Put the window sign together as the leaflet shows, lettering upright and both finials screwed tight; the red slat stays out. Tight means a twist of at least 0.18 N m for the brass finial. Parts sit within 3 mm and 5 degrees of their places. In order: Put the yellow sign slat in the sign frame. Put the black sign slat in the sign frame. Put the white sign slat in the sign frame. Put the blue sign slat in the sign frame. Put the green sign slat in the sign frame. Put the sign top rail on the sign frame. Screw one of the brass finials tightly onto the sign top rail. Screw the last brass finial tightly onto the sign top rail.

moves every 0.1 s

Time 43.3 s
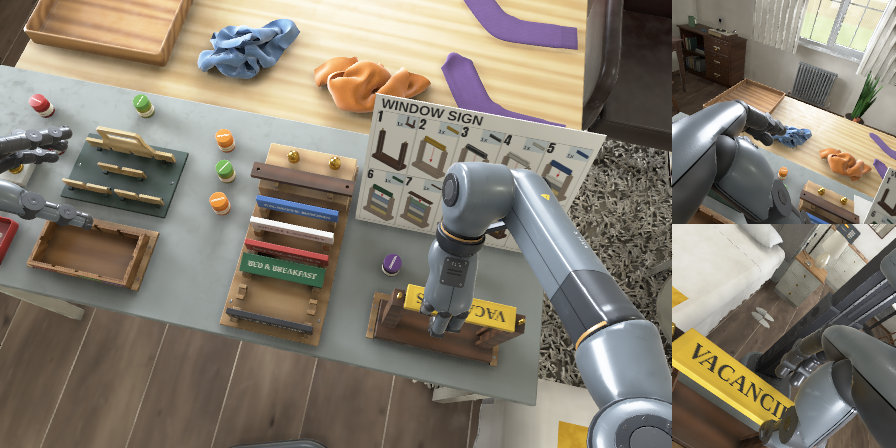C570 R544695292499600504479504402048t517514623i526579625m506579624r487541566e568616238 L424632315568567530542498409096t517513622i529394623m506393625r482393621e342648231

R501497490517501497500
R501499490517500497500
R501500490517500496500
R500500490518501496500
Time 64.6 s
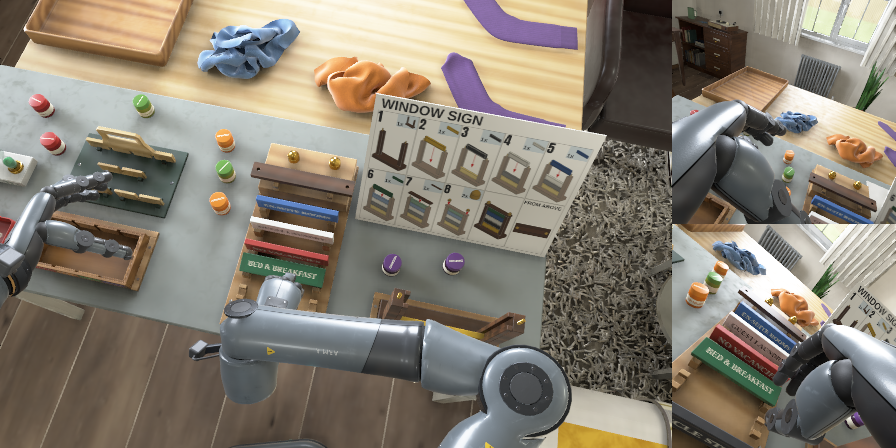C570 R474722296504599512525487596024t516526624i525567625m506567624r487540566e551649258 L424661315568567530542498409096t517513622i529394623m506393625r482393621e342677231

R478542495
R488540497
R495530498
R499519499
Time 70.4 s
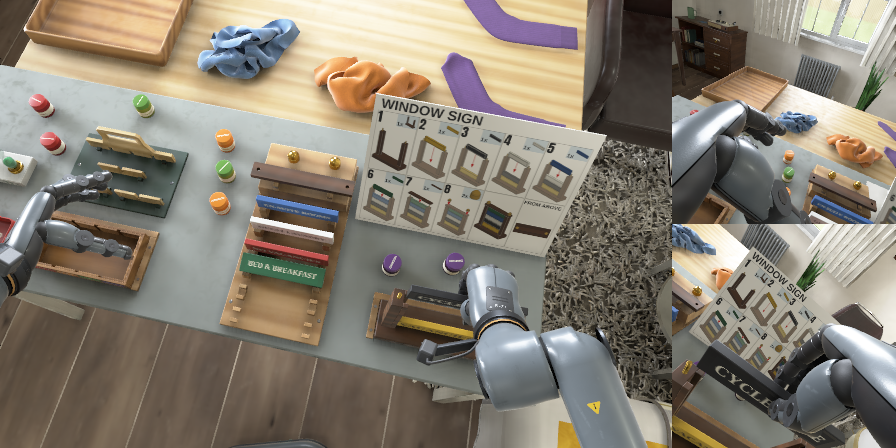C570 R551686291502600507521493597007t516535623i525558624m506559625r487542557e573632179 L424661315568567530542498409096t517513622i529394623m506393625r482393621e342677231

hold
R500510499501501495500
R499520499501502492500
R499518500501501494500
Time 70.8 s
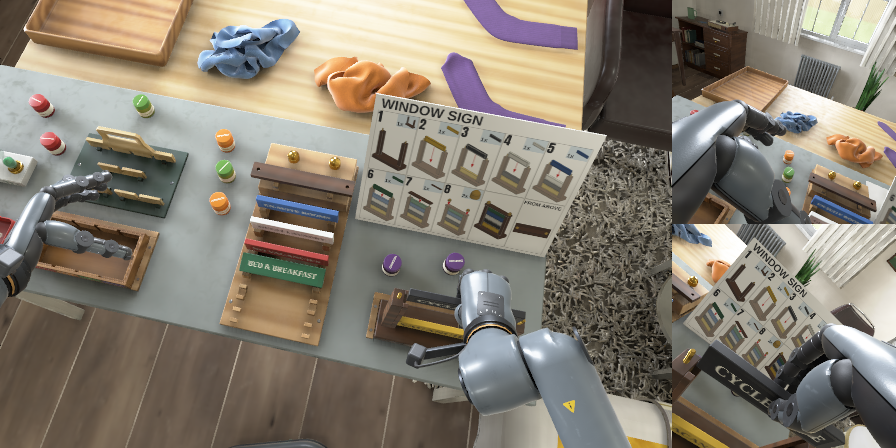C570 R551692290509599508522491597007t516535623i525558624m506559624r487542557e573631180 L424661315568567530542498409096t517513622i529394623m506393625r482393621e342677231

R499510500
R500506500
R500506499
R498504500
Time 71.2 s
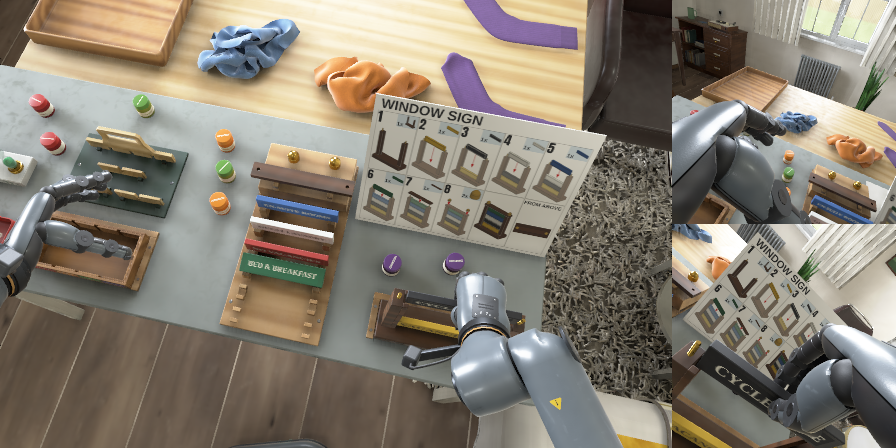C570 R551694290510599508522490597007t516535623i525558624m506559624r487542557e573631182 L424661315568567530542498409096t517513622i529394623m506393625r482393621e342677231

R497503501
R498503501500500501500
R501504499500500503500
R501506499501500503500
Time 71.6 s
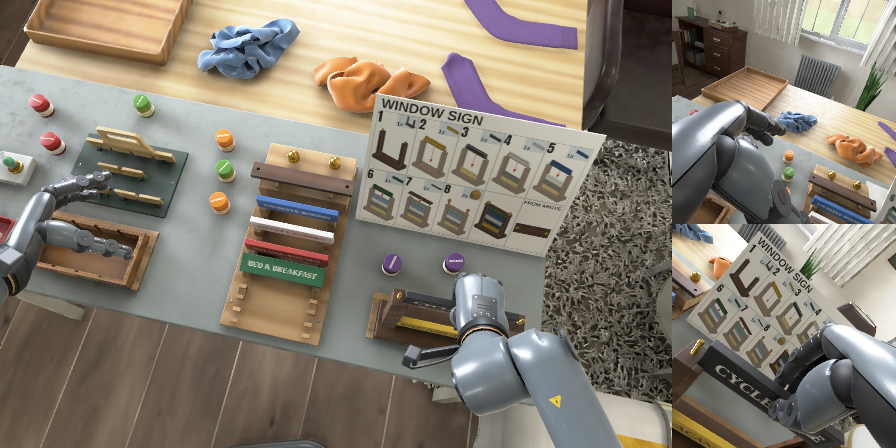C570 R551696290507599508522490597007t516535623i525558624m506559625r487542557e573631182 L424661315568567530542498409096t517513622i529394623m506393625r482393621e342677231

R502507499501500502500
R501505499
hold
R500500500
hold
R500500500
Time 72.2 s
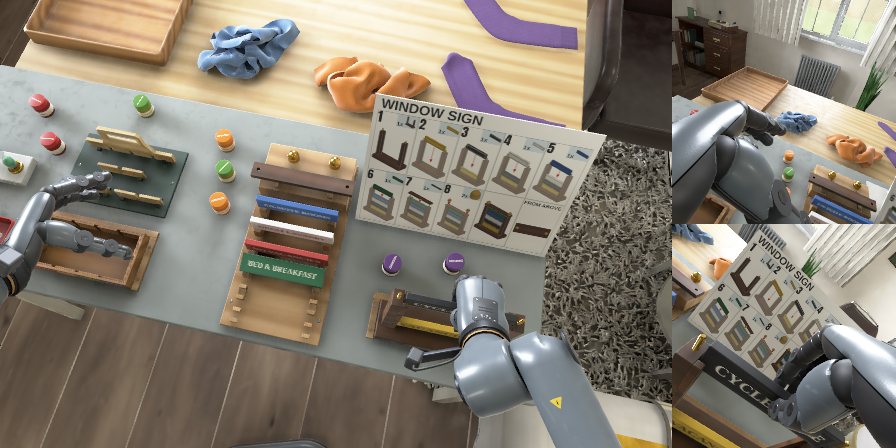C570 R551698290506599509523490597007t516535623i525558624m506559625r487542557e573631182 L424661315568567530542498409096t517513622i529394623m506393625r482393621e342677231

R500505500
R500512500
R500523500e503503507
R499533500e504504512
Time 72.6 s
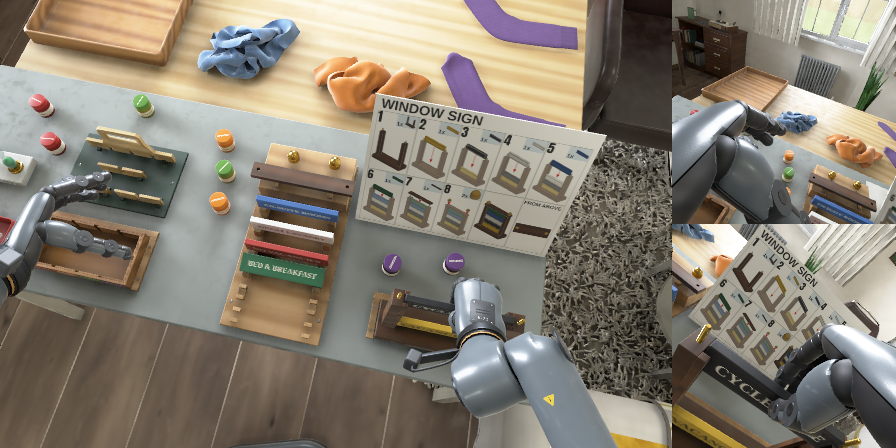C570 R551704290506599509523490597007t516535623i525558624m506559625r487542557e574631183 L424661315568567530542498409096t517513622i529394623m506393625r482393621e342677231

R499541500
R500545499
R500545499
R500543499
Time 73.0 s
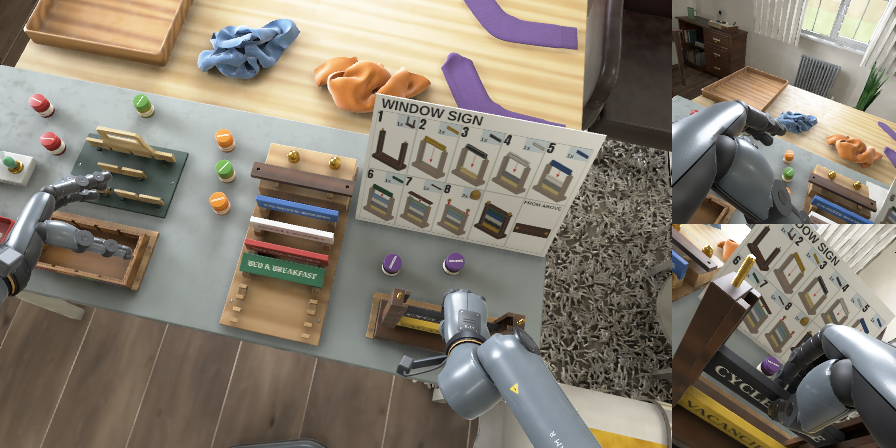C570 R551722290506599509523490597007t516535623i525558624m506559625r487542557e576633192 L424661315568567530542498409096t517513622i529394623m506393625r482393621e342677232

R500534500
R500524500500500500500
R500515499
R499508499
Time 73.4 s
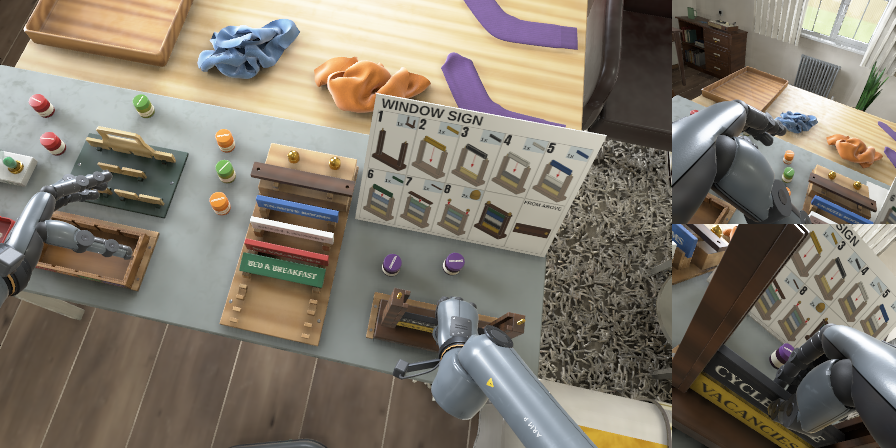C570 R551734290506599509523490597007t516535623i525558624m506559625r487542557e577635200 L424661315568567530542498409096t517513622i529394623m506393625r482393621e342677232

R499503500
R500501500
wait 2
Rt501508498i500496499m500496499
R500501500t500501500i500499500m500499500
R500500500t500499500i500501500m500501500
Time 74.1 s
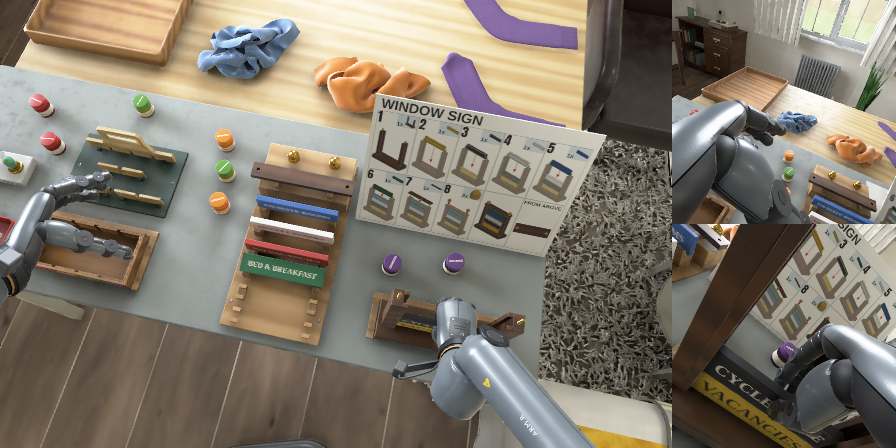C570 R551735290506599509523490597009t516534624i525559625m506559625r487542557e577635201 L424661315568567530542498409096t517513622i529394623m506393625r482393621e342677232

Rt500499500i500502500m500502500
R500499500t500498500i500502500m500502500
R500498500t500497500i500503500m500503500
R500493500t500493500i501506500m500506500r500499504
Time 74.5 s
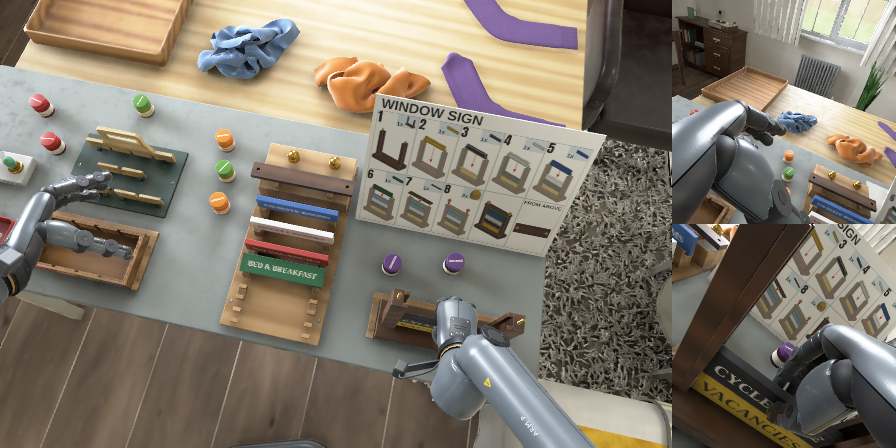C570 R551735290506599509523490597013t516532624i525561625m506561625r487542557e577635201 L424661315568567530542498409096t517513622i529394623m506393625r482393621e342677232

R500485500r500498506
R500472500r500498506
R500461500t501499500i500502500r500499506
R500453500e496495471
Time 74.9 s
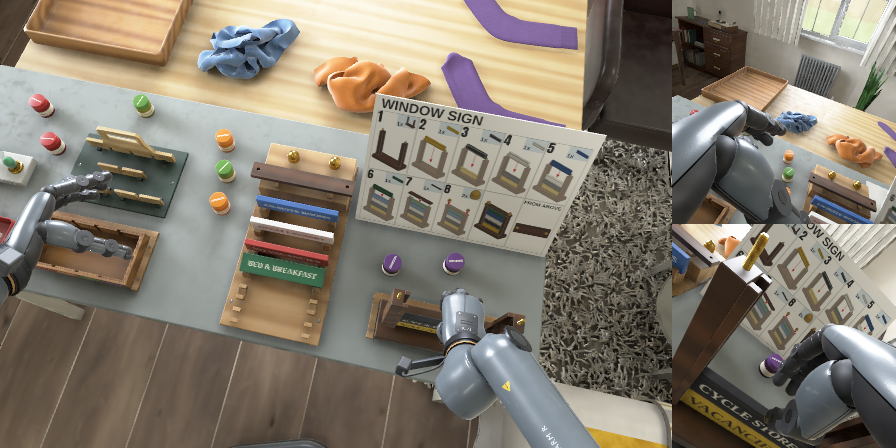C570 R551724290506599509523490597024t516526624i525567625m506567625r487540564e576632194 L424661315568567530542498409096t517513622i529394623m506393625r482393621e342677232

R500448500e496498469
R500446500r500500501
R499447501r500500501
R492450506
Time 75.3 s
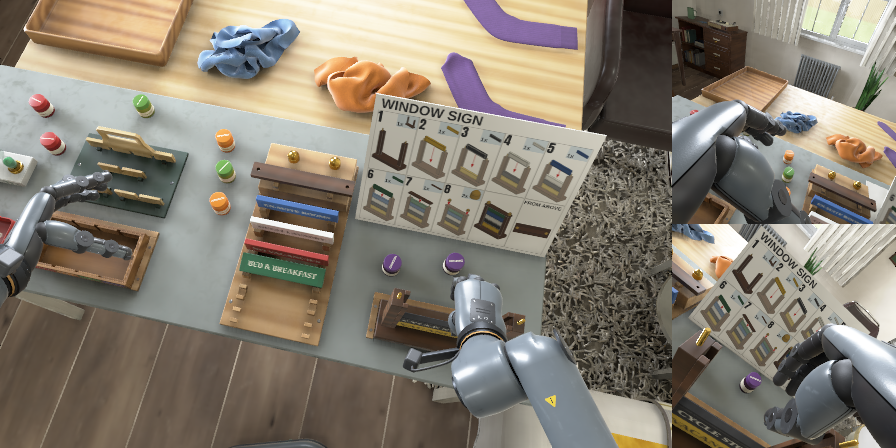C570 R551698291506599509523490597024t517527624i525567625m506567625r487540566e574631182 L424661315568567530542498409096t517513622i529394623m506393625r482393621e342677231

R484455512
R472471521500500501500
R462487528501501501500
R456497532
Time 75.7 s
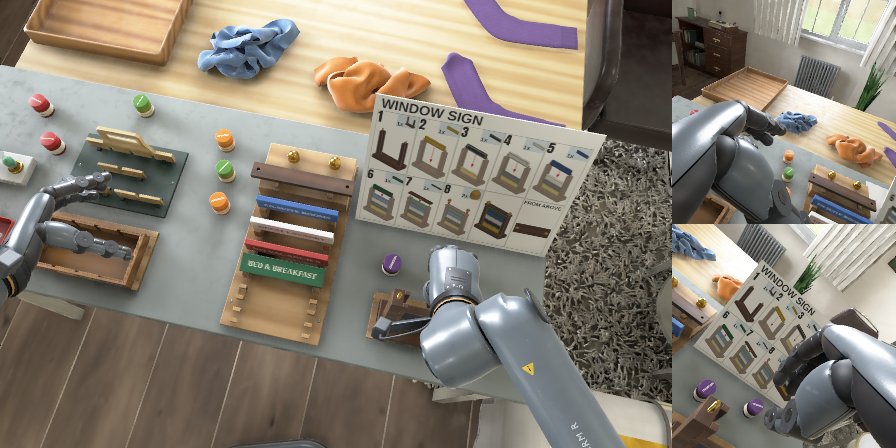C570 R540688298505599509523490597024t517527624i525567625m506567625r487540567e576631193 L424661314568567530542498409096t517513622i529394623m506393625r482393621e342677231

R455500533501500500500
R455503531501500500500
R456505530
R457511529502500500500e485505555
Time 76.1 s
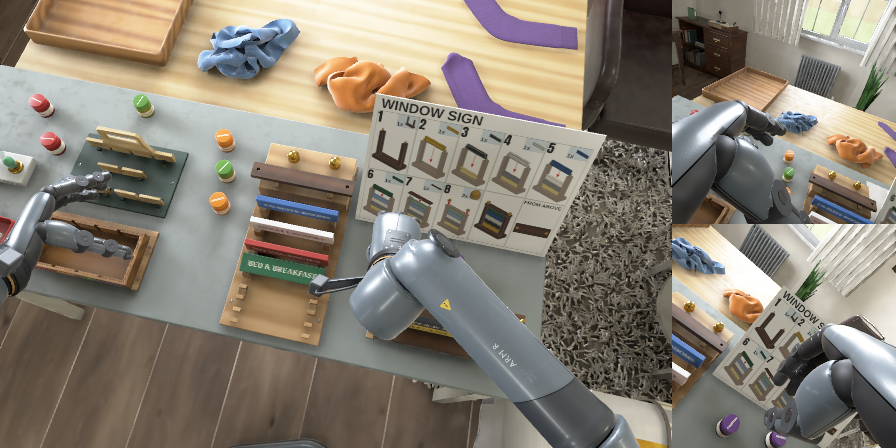C570 R518689313505599510523489597024t517527624i525567625m506567625r487540567e574634219 L424661315568567530542498409096t517513622i529394623m506393625r482393621e342677231

R458517529
R460522528502500500500
R463528526
R465531525501501501500
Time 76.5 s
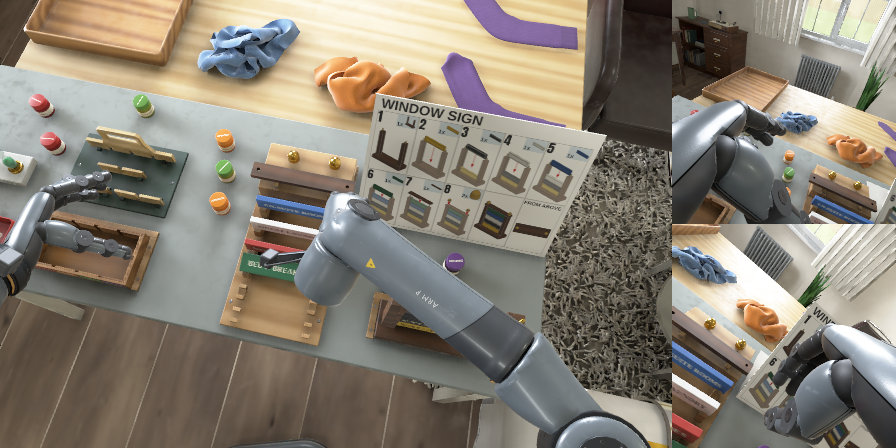C570 R501699325505599511524488596024t517527624i525567625m506567625r487540567e565638240 L424661315568567530542498409096t517513622i529394623m506393625r482393621e342677232

R465532524502501501500
R465533524
R466534524
R468537522502500501500
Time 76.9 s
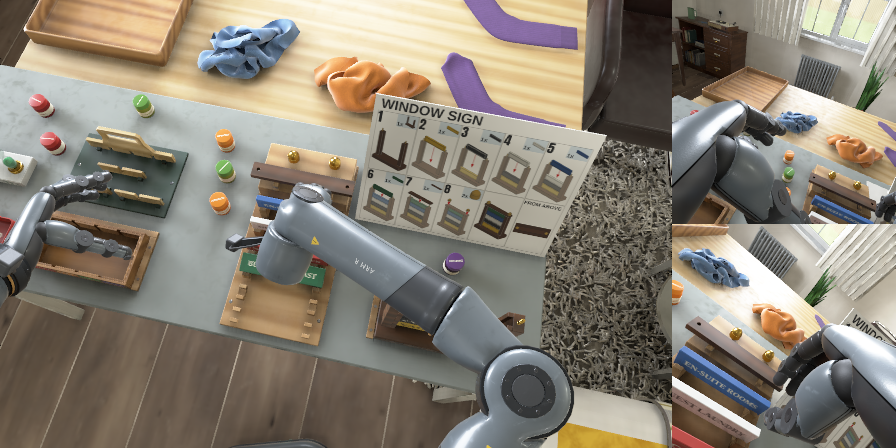C570 R486713336504599512525487596024t517527624i525567625m506567625r487540567e552646256 L424661315568567530542498409096t517513622i529394623m506393625r482393621e342677232

R473540519
R481542513
R490541508
R496532504
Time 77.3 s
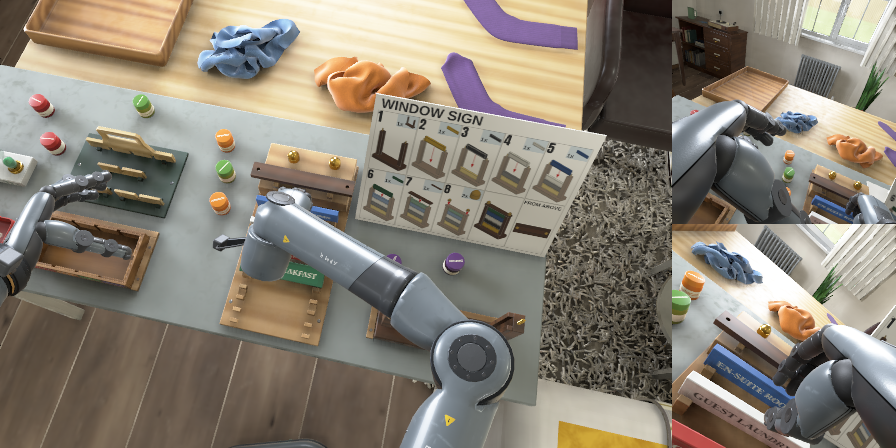C570 R479731341504599513525487596024t517527624i525567625m506567625r487540567e542655264 L424661315568567530542498409096t517513622i529394623m506393625r482393621e342677231

R500520501
R501508500
R501503499
hold
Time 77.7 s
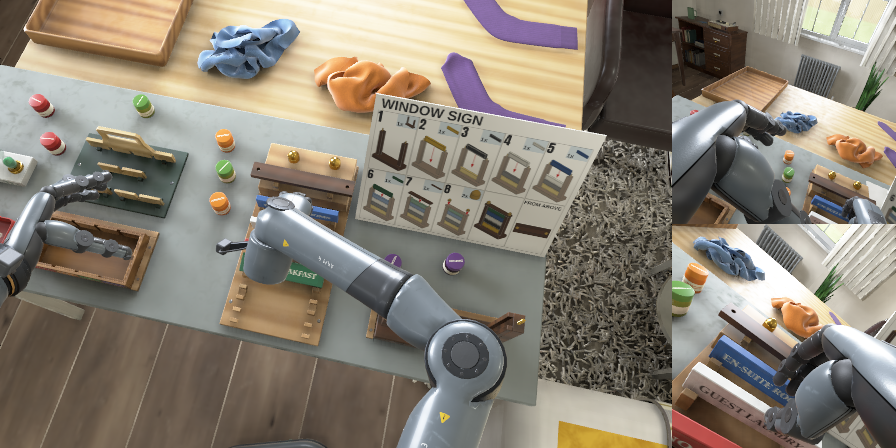C570 R479734342503599514525486596024t517527624i525567625m506567625r487540567e540658264 L424661315568567530542498409096t517513622i529394623m506393625r482393621e342677232

hold
R500503500
R500508500
R499515500
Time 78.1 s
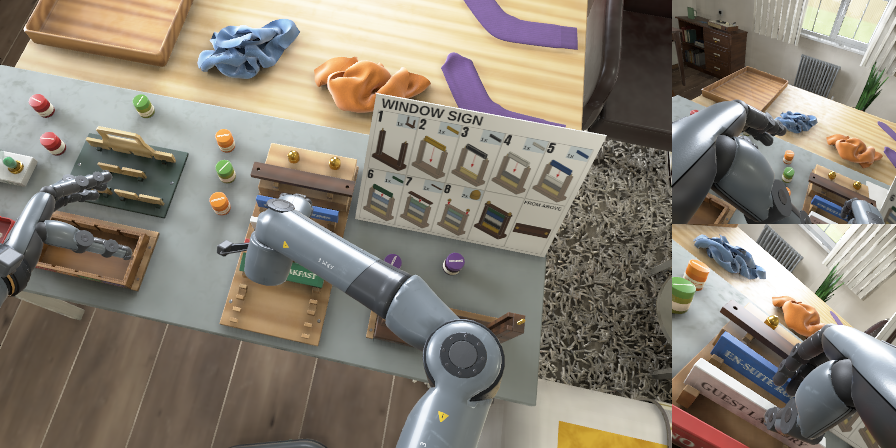C570 R479736342503599514525486596024t517527624i525567625m506567625r487540567e540659265 L424661315568567530542498409096t517513622i529394623m506393625r482393621e342677231

R499519500
R499517500
R500512500
R500506499
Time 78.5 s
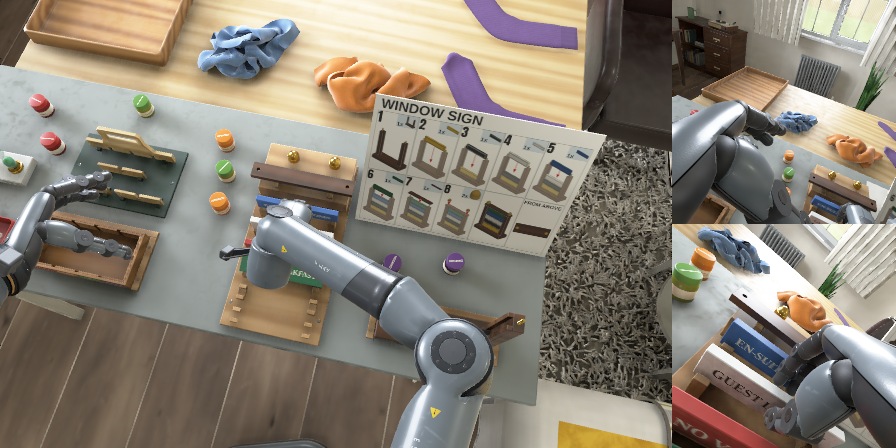C570 R478743342503599513525486596024t517527624i525567625m506567625r487540567e538662265 L424661315568567530542498409096t517513622i529394623m506393625r482393621e342677232

hold
hold
hold
Rt500506500i499494500m500494500
hold
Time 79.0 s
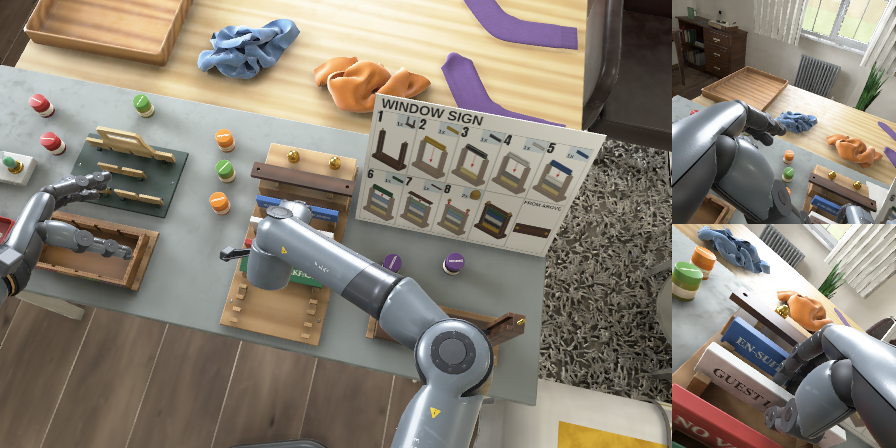C570 R478743342503599514525486596019t517529624i525565625m506564625r487540567e538662265 L424661315568567530542498409096t517513622i529394623m506393625r482393621e342677231

Rt500506500m500494500
Rt500505500i499494500m500494500
Rt500505500i499494500m500494500
Rt500501500i499494500m500499500
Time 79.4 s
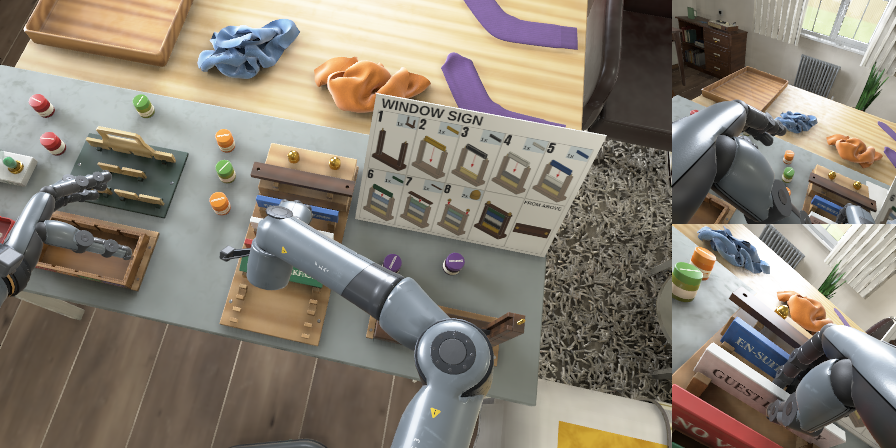C570 R478743342503599514525486596009t517533624i525558625m506559626r487540567e538662265 L424661315568567530542498409096t517513622i529394623m506393625r482393621e342677231

Rt500503499i500498499m500497499
Rt501510497i500496498m500495497r500500499
Rt501516495i500494498m500492497r500500497
Rt502519494i499492497m500491496
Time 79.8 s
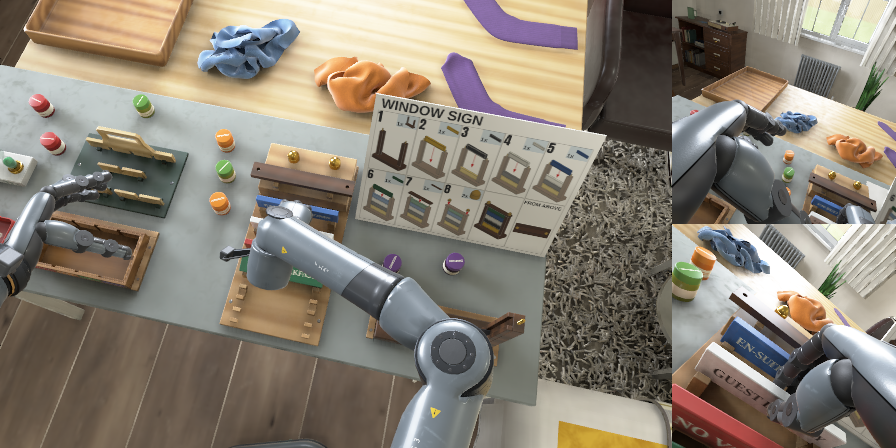C570 R478743342503599514525486596007t517534624i524558625m506558625r487540565e538662265 L424661315568567530542498409096t517513622i529394623m506393625r482393621e342677231

R500497500r500500497
R500491500r500500497
R501480500i499492497r500500497
R503468498r500500497
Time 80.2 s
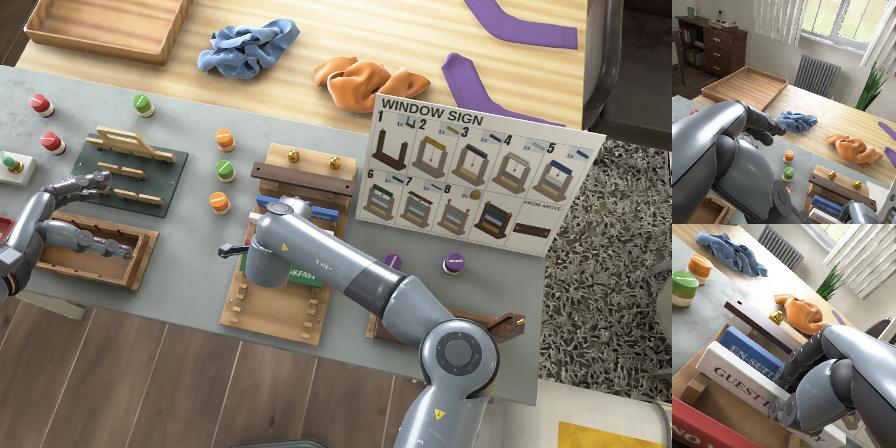C570 R479737341503599514525486596007t517534624i524558625m506558625r487540561e539660265 L424661315568567530542498409096t517513622i529394623m506393625r482393621e342677231

R507458495
R511452492499500500500r500500497
R516451489
R520453486499500499500
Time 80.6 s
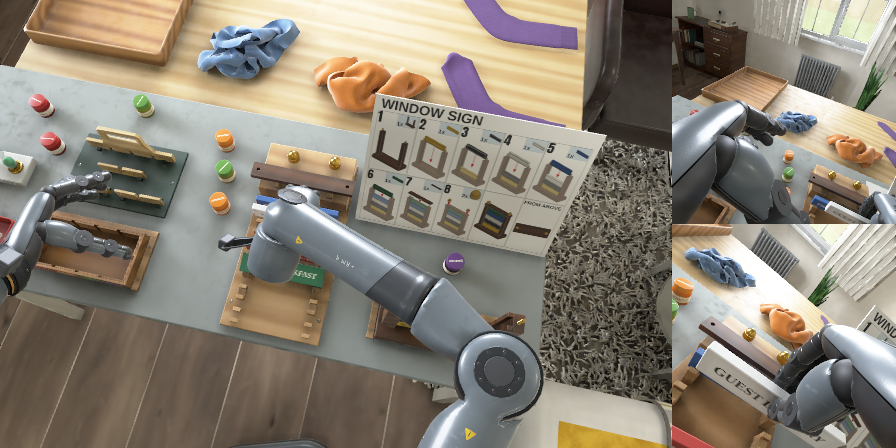C570 R484717338503599513525486596007t517534624i524558625m506558625r487540558e547650260 L424661315568567530542498409096t517513622i529394623m506393625r482393621e342677231

R522454485r500501499
R523454484
R524455483498500500500
R525456482498500499500r500501499
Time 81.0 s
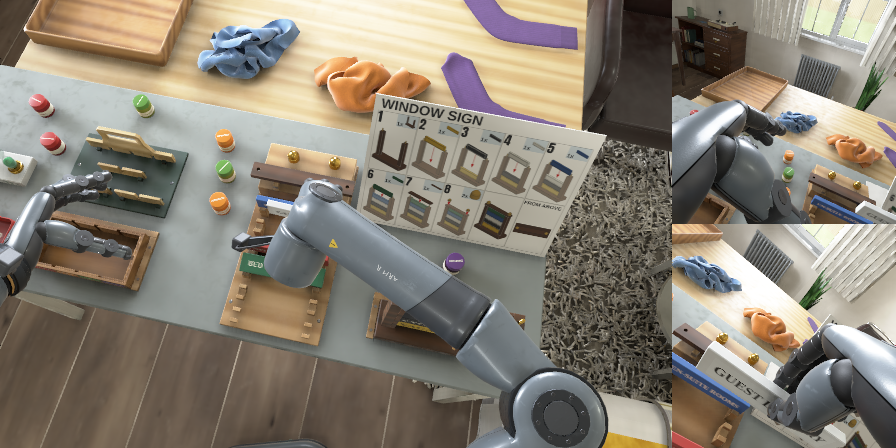C570 R494698330504599512525487596007t517534624i524558625m506558625r487541558e557641250 L424661315568567530542498409096t517513622i529394623m506393625r482393621e342677231

R528459481498499499500
R533465478
R537473475
R541482472499500499500
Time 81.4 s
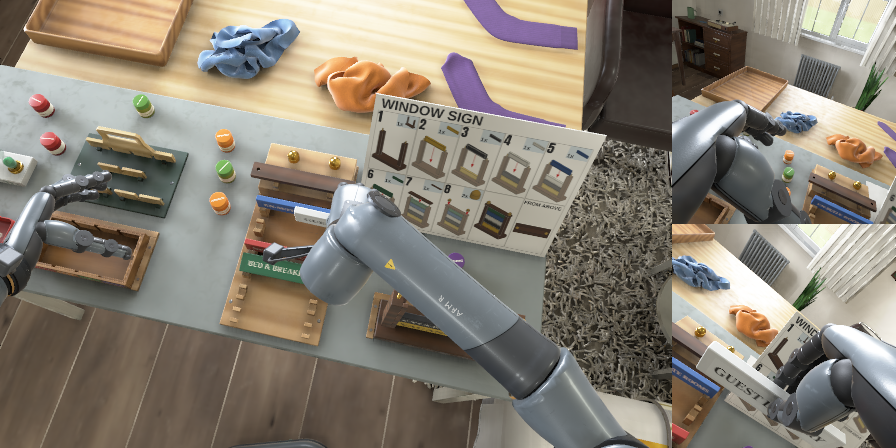C570 R508685321505599512524488596007t517534624i524558625m506558625r487542557e567635235 L424661315568567530542498409096t517513622i529394623m506393625r482393621e342677231

R543490470498500499500
R544496469
R544500469
R544500469499500500500
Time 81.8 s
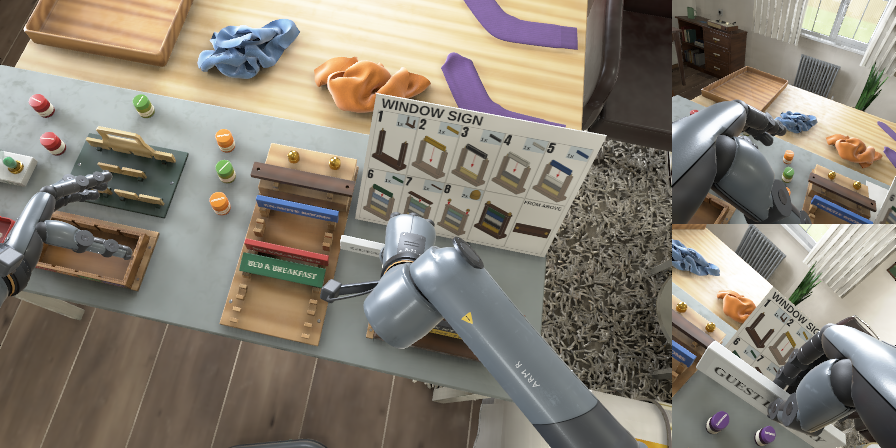C570 R527683307505599510524489597007t517534624i524558625m506558625r487542557e575633213 L424661315568567530542498409096t517513622i529394623m506393625r482393621e342677231

R544500469498499499500
R544500469e500500443
R541501471
R537501474499500500500
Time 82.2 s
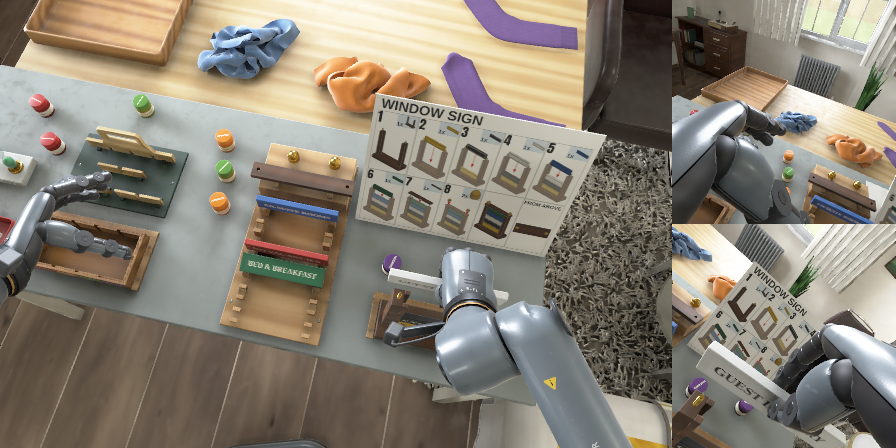C570 R543683296506599510523489597007t517534624i524558625m506558625r487542557e575632188 L424661315568567530542498409096t517513622i529394623m506393625r482393621e342677231

R528505480
R515509490
R505509497
R501506500
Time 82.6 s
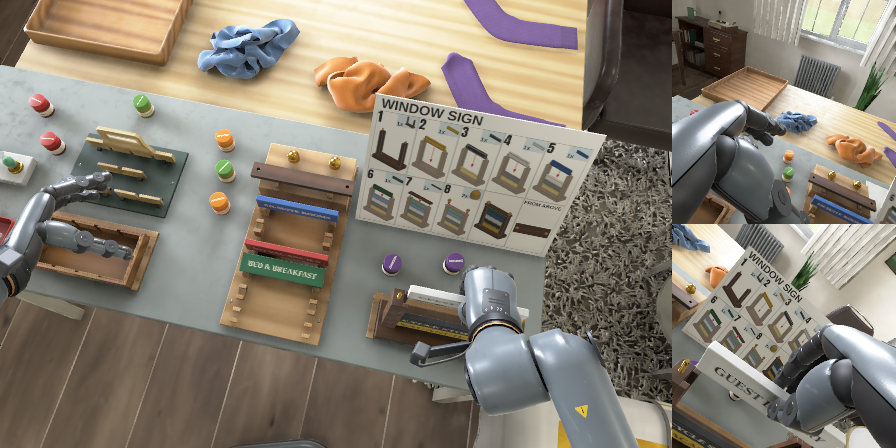C570 R551687290506599508522490597007t517534624i524558625m506558625r487542557e573632179 L424661315568567530542498409096t517513622i529394623m506393625r482393621e342677231

R500501500
hold
hold
hold
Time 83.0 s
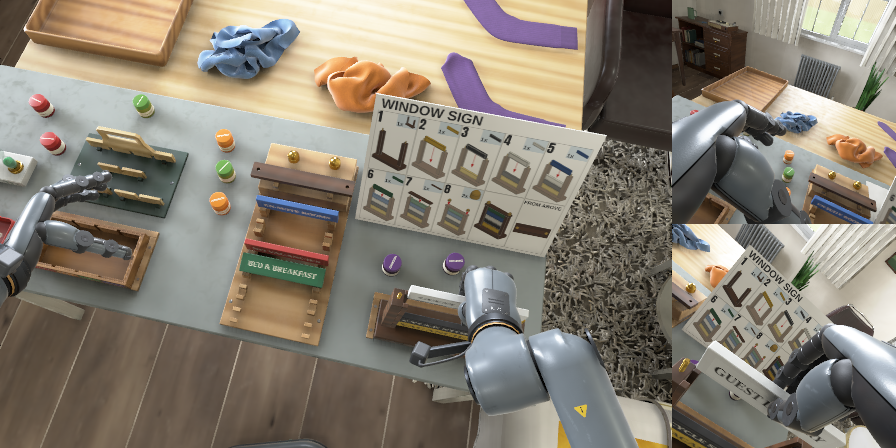C570 R551687290506599508523490597007t517534624i524558625m506558625r487542557e573632179 L424661315568567530542498409096t517513622i529394623m506393625r482393621e342677231

R500509501499500500500
R500518501499499500500
R500517500
R500510500
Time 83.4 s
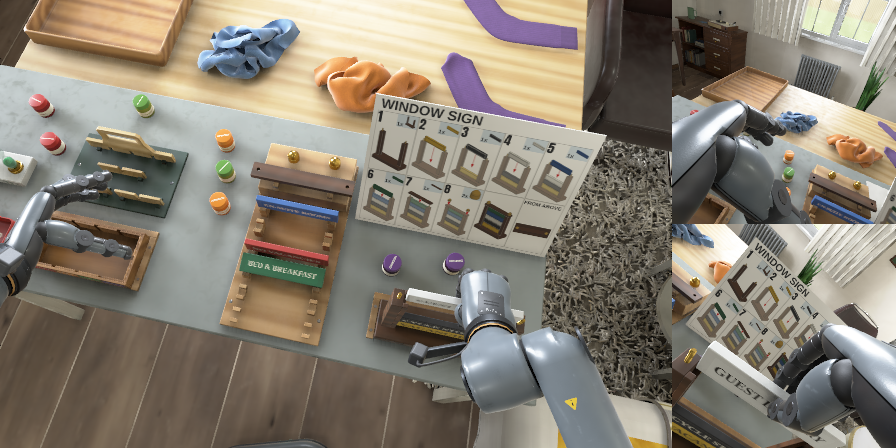C570 R551692291506600508522491597007t517534624i524558625m506558625r487542557e573632181 L424661315568567530542498409096t517513622i529394623m506393625r482393621e342677231

R500507499
R500506499
R498504500
R497502501
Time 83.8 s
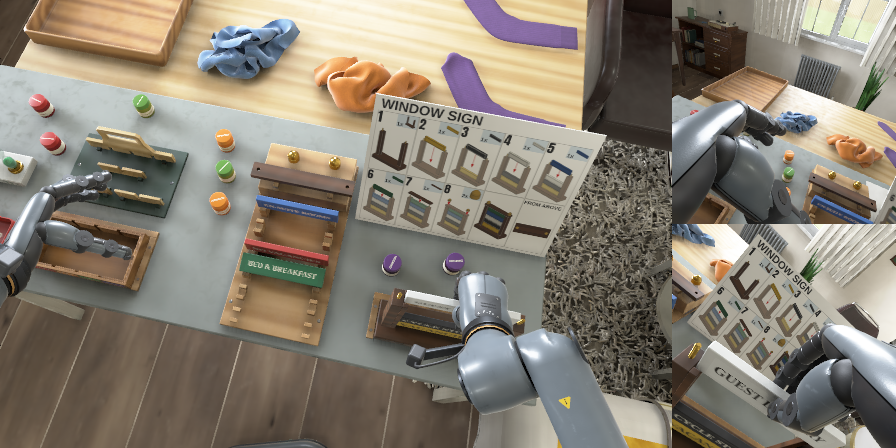C570 R551695291506600508522491597007t517534624i524558625m506558625r487542557e573631181 L424661315568567530542498409096t517513622i529394623m506393625r482393621e342677231

R499503501500500501500
R501504500500500502500
R501506499501500503500
R502508499501500503500
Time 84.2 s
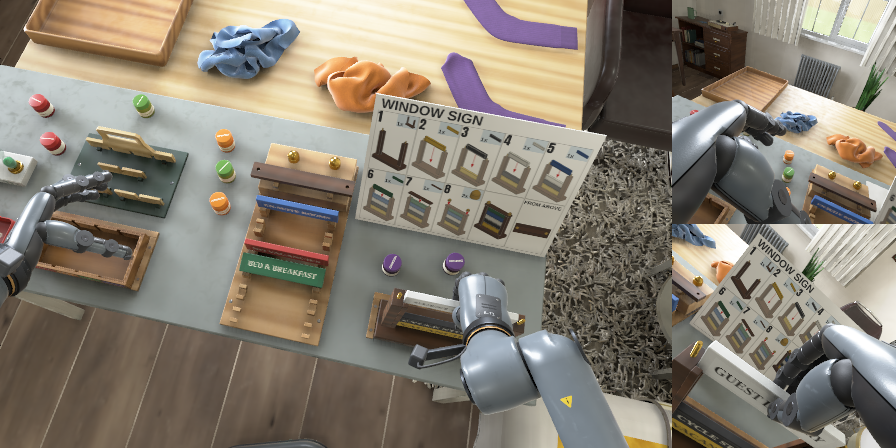C570 R551697291503600508522491597007t517534624i524558625m506558625r487542557e573631181 L424661315568567530542498409096t517513622i529394623m506393625r482393621e342677231

hold
hold
hold
R500505499
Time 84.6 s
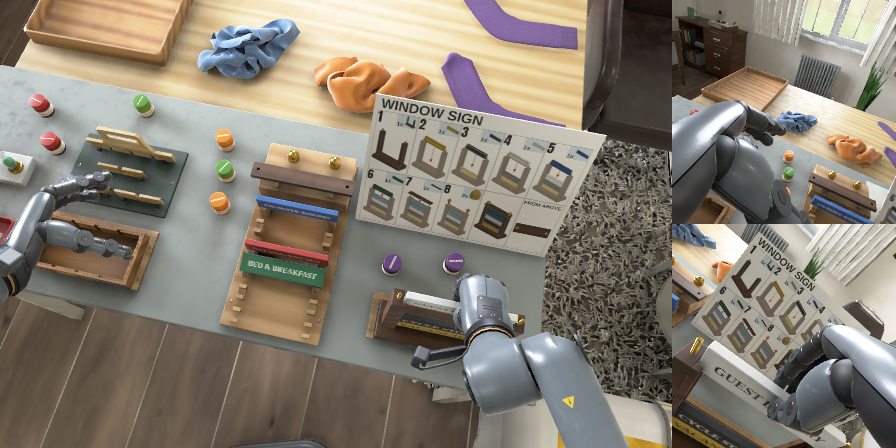C570 R551698291502600509522491597007t517534624i524558625m506558625r487542557e573631181 L424661315568567530542498409096t517513622i529394623m506393625r482393621e342677231

R499512499
R499524500
R500534500
R500540500e505504516
